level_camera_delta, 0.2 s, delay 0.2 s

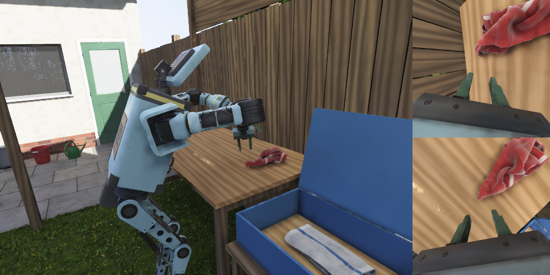R 190 434 1239, 12 97 21, 99 -11 -7, 47. L 305 421 1482, 65 76 5, -76 65 -7, 37. Base. Camera 776, -2 28 96, 100 6 0

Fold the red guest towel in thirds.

R498511504509523504500 L505514495503520489499
